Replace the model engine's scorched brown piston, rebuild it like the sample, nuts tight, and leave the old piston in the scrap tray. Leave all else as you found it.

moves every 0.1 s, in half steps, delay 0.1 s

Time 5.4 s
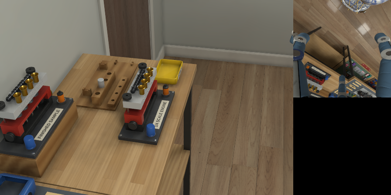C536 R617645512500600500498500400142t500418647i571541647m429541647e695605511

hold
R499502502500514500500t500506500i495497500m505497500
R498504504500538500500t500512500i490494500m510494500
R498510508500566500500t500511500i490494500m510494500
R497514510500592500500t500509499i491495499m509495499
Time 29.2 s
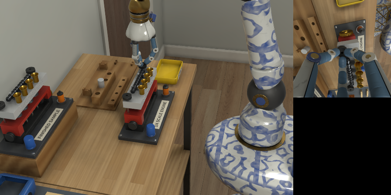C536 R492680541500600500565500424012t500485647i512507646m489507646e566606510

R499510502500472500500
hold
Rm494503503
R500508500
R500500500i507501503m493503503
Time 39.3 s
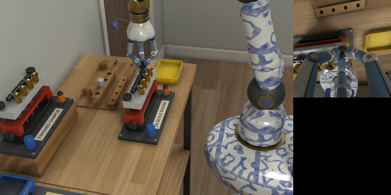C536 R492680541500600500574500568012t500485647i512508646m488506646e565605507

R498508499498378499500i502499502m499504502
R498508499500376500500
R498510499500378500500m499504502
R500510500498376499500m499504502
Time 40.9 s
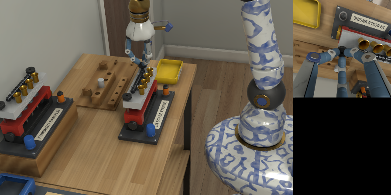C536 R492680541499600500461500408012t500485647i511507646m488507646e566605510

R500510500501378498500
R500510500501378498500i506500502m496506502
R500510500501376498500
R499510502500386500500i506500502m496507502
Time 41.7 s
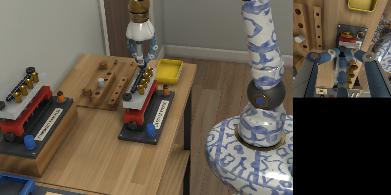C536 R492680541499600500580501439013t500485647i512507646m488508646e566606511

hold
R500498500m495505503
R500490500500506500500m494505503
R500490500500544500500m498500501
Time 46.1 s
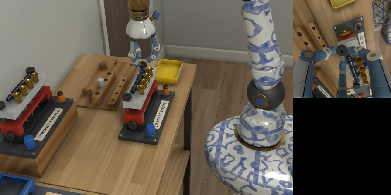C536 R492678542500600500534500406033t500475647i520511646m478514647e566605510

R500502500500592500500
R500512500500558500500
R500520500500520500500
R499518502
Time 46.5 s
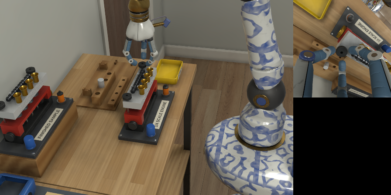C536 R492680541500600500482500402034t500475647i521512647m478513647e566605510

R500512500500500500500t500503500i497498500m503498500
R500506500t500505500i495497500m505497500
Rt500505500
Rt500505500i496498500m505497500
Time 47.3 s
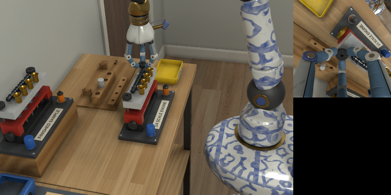C536 R491682541500600500499500400023t500480646i517510646m483509646e566606510

R500496500500420500500t500509496i488493494m511494494
R500494500500450500500t500511495i487492493m513493493
R500494500500482500500i486492493
R500496500t500509496i489493494m511494495
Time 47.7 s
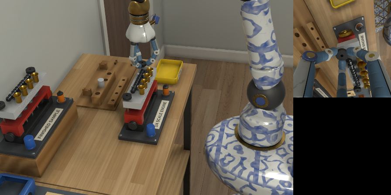C536 R491681541500600500544500410022t500480646i516509646m484509646e566606510

R500498500t500507497i491494496m509496496
hold
hold
R500486500500502500500t500506498i491495496m507496497
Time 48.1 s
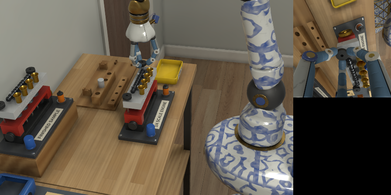C536 R491681541500600500545500410023t500480646i517509646m484510646e566606510

R500474504500506500500i492495496
R501472528500518500500t500505498m506496498
R500478555500530500500i493496497
R500490581500542500500i494496497m506497497
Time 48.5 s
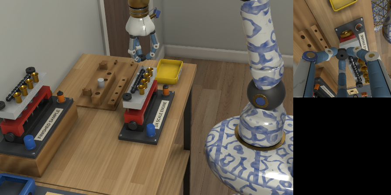C536 R491676545500600500536500407023t500480646i517509646m483510646e566606511

R500504593500548500500
R501534587500556500500
R501562571500560500500t500506498i493495497m507496497
R501584548503560499500t500507497i492495496m508496496
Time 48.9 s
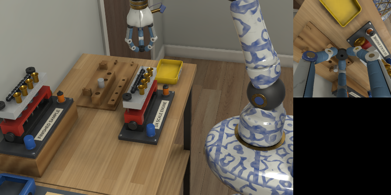C536 R491680564500600499499499400023t500480646i517510646m483510646e559609518

R501598532503558499500
R500600518502554501500
R499600511502550501500
R500584504502540501500
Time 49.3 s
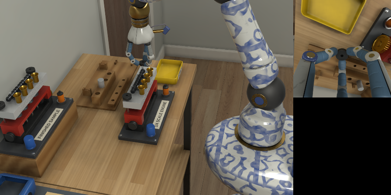C536 R491701570500600500457500410023t500480646i517510646m483510646e553612523

R500566500500528500500
R502546501500516500500
R500530500t500505498i494496497m506497498
R501514498t500502499i498499499m502499499
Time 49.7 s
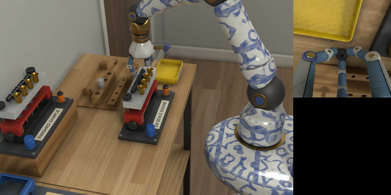C536 R491714571501600500441500419023t500480646i517510646m483510646e548615526

Rt500499500i501500500m499500500
Rt500499500i501501500m499501500
Rt500498500i502501500m499501500
Rt500498500i502501500m498501500
Rt500494500i505503500m495503500
Rt500494500i506503500m494503500
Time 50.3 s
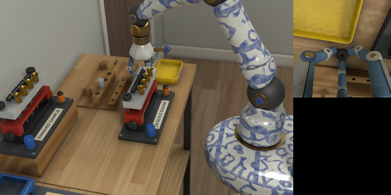C536 R491715571501600500442500419028t500478646i519511646m481511646e548615526

Rt500495500
hold
R500486500
R500468500500502500500t500501500i499500500
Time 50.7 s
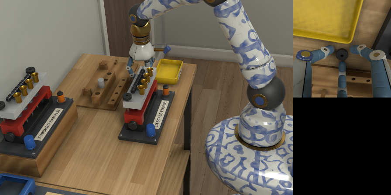C536 R491715571501600500442500419040t500471646i524514646m476514646e548615526

R500456500500514500500t500501500
R500454500500532500500t500504499i495497499m505497499
R498438495500558500500t500502500i498499500m502499500
R498416487500586500500i498499500m502499500
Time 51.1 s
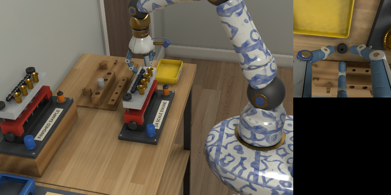C536 R491707571500600500433500426038t500473646i523513646m476514646e550614524

R496408478500602500500t500499501i501500501m499501501
R495412468500610500500t500501500i499499500m501499500
R492422455500612500500t500505499i494497498m506497498
R490430442500616500500t500501500i499500500m501500500
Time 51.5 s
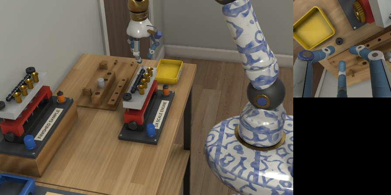C536 R490689566500600500401500488036t500474646i522513647m478513646e554610517

R487444432500616500500i501501501
R487456423499614502500
R485466410499614502500
R483476400497614501500
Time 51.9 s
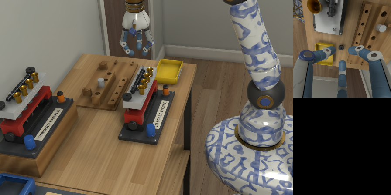C536 R488676552500600501425499567033t500475646i521512647m479513646e558608510

R480488397498610499500
R481496392498604499500
R481500392499602502500
R481502395499602502500
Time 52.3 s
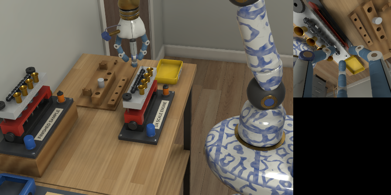C536 R484673529500600500497500600033t500475646i521512647m479513646e562606504

R483504396497602501500
R482504398497600501500
R485506417500582500500
R490508447500558500500
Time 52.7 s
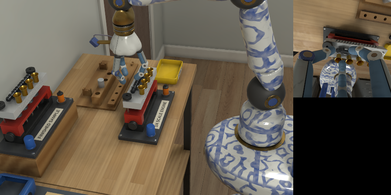C536 R481673507500600500566500575034t500475646i521512647m479513646e562606500

R494508472497536501500
R498504490
R500500500500502500500
hold
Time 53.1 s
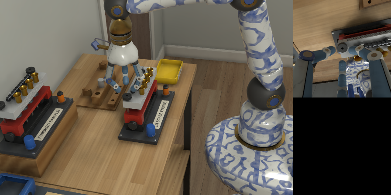C536 R480675499500600500585500553034t500475646i521512647m479513646e561606498

hold
R500510500
R500522500
R500528500
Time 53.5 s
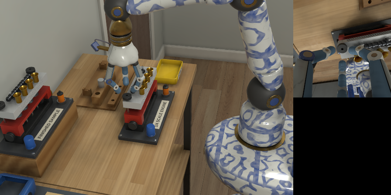C536 R480676499500600500584500554034t500475646i521512647m479513646e561606498

R502528501
R502524501
R500520500t500501500i499499500m500499500
R500514500t500505500i495497500m503497500
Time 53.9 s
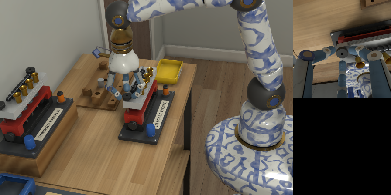C536 R480682499500600500584500554033t500475646i521512647m479513646e560606498

hold
Rt500505500i495497499m504498500
Rt500504500i499499499m504498500
R500498500500490500500t500502499i496498498m502499499
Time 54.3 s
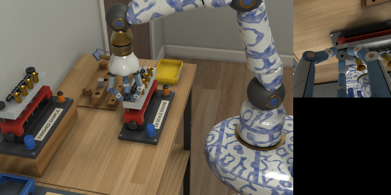C536 R480683499500600500584500554025t500480647i517510647m482510647e560607498

R500498500500476500500t500510495i485491492m513493493
R500500500500468500500t500516492i477487487m520489488
R500500500500464500500i479487487
R501498498500466500500i480487488
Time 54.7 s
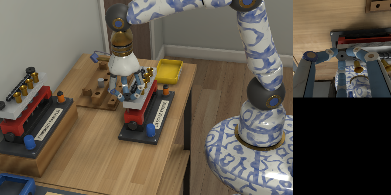C536 R480684499500600500574500568022t500482646i515510646m483509646e560607498

R501498498500466500500i481487488
R500498500500466500500t500515492i480487487m520490488
R500498500500466500500t500516491i479486486m522489487
R500498500500466500500t500515493i481487488m520491489
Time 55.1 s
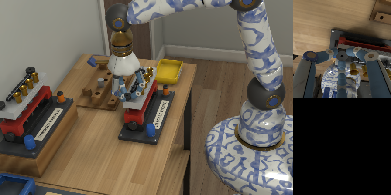C536 R480684499500600500554500584021t500482646i515510646m483509646e560607498

R500498500500466500500t500513494i483488490m518491491
R500498500500476500500t500506497i492495496m508496496
Rt500499500i500501500m500499500
R500498500500524500500i501501500m499500500
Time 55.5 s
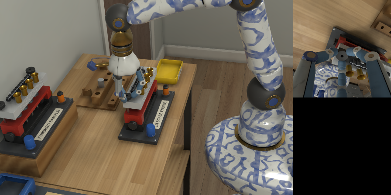C536 R480683499500600500536500593023t500481646i516510646m482509646e560607498

R500498500500560500500t500499500i501500500m499501500
R500500500500580500500t500498500i501501500m498501500
R502500501500586500500t500497500i502502500m497501500
R502500501500562500500i502502499m498501499
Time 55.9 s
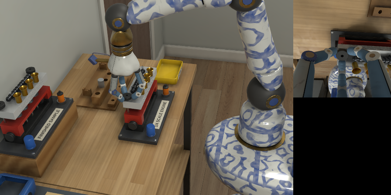C536 R480683499500600500572500569028t500479646i518511647m480511646e560607498

R500500500500526500500t500500501i499499500m501500501
Rt500504500i497497500m504499500
hold
Rt500505500i497498500m505498500
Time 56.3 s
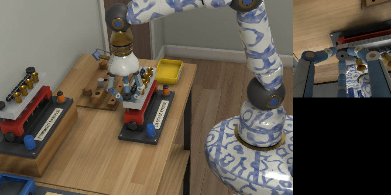C536 R480683499500600500585500553026t500479646i518511647m481511647e560607498

Rt500504498i494496497m505497497
R500500500500490500500t500511494i485491491m514491492
R500500500500476500500t500515492i479488487m520488488
R500498500500468500500m519489489
R501498498500464500500i481488489
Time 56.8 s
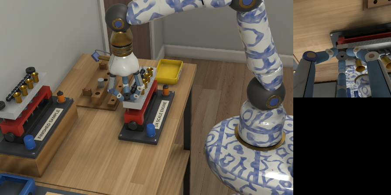C536 R480684499500600500580500560022t500482645i516510646m483509646e560607498

R500498500500464500500m519490489
R500498500500466500500t500515493i481487488m520490489
R500498500500466500500i482488489m520491489
R501498498500466500500t500514493
